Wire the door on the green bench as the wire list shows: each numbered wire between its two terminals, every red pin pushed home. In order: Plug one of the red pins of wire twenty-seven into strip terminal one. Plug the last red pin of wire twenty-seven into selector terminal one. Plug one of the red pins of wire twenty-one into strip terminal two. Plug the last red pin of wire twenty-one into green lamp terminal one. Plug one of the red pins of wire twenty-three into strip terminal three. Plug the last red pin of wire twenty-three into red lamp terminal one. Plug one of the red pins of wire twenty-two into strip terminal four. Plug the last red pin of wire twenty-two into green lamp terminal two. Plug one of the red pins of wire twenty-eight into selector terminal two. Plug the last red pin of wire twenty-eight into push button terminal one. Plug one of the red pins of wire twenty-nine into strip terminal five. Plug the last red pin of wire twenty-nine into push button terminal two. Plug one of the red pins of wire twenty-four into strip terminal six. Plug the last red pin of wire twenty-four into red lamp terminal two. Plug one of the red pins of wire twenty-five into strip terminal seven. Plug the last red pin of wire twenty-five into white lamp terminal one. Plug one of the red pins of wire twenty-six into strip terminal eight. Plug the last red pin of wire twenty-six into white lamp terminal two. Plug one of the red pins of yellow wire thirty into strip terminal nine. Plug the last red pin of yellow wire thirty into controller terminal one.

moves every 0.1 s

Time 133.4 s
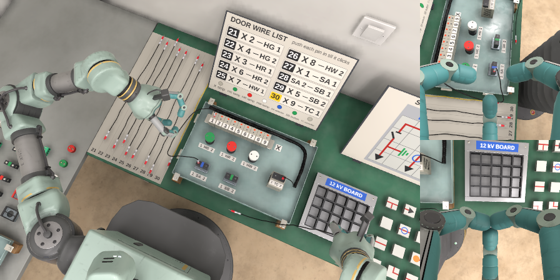C574 R584723246525590536565512425003t500493632i508503631m490506632e597696165 L478719318566570471509455411037t500528633i522487632m478487632e374707325

R503433511515498487500 L554500480501502496500
R503433512515497487500 L556500479501501496500
R504434515514497488500 L556500479501501495500
R504435518513498489500e503475519 L556500479501502496500i501500500m499500500
R504439523512499490500 L556501479501502496500
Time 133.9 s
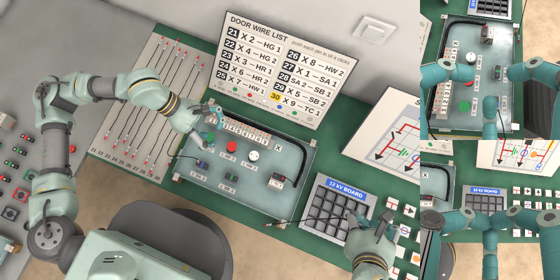C574 R587694253538574555571515431003t500493632i508503631m490506632e598689171 L504720309569566470504456410040t500528633i524486633m476486632e397709332

R504442526511499491500 L556500480501502496500
R505448528510498493500 L555500479501502495500
R505454529508498494500 L555499480501502495500
R505461528507499495500 L555500479501502495500
R504466526506499495500 L556500479502501496500
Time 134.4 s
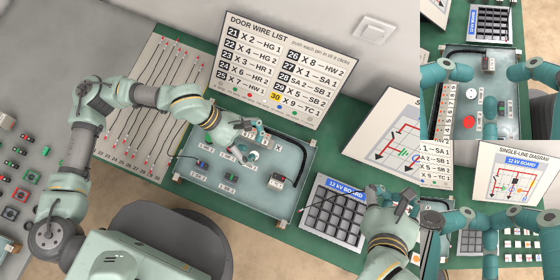C574 R590673266544562565574517434003t500493632i508503631m490506632e598677181 L530720300572562468498457410040t500528633i524486633m476486632e422710333

R503471523505499496500 L555501479502501496500
R502475520504499496500 L555500479501502496500
R501479516504500497500 L553500480501502495500
R501483513503500497500 L551500481501502496500
R500487509 L542500484501501496500
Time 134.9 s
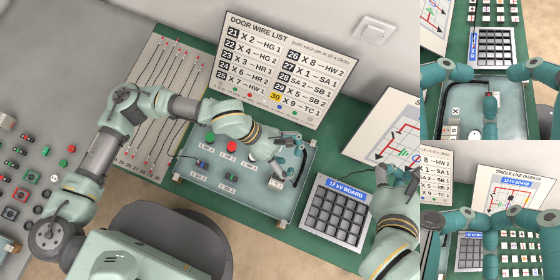C574 R592663275546557568575517436003t500493632i508503631m490506632e598671188 L554721291574559467493458409040t500528633i524486633m476486632e445710327

R499490506502500499500 L532499488
R498494503 L517499493
hold
hold
L498498499500500499500
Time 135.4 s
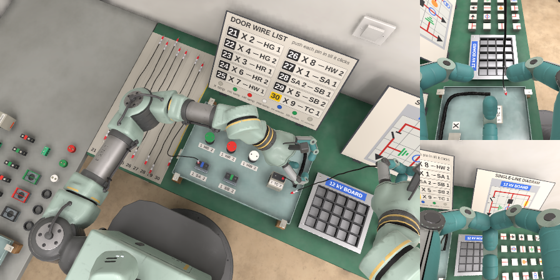C574 R592662276546555569575518436003t500493632i508503631m490506632e598670190 L561721289575558467492459409040t500528633i524486633m476486632e452710324

hold
hold
hold
L497499500
R498499498 L496499500
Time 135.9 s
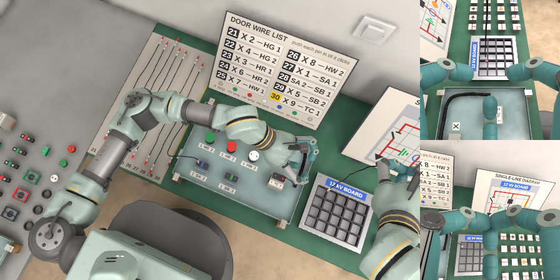C574 R592662276546555569575518436003t500493632i508503631m490506632e598670190 L561721289575557467492459409040t500528633i524486633m476486632e452710324

hold
hold
hold
hold
hold
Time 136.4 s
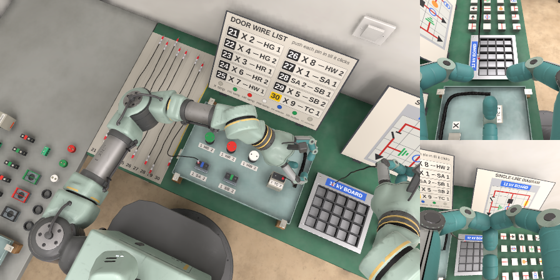C574 R592662276546555569575518436003t500493632i508503631m490506632e598670189 L561721289575557467492459409040t500528633i524486633m476486632e452711324

hold
hold
hold
Rm505497497
hold
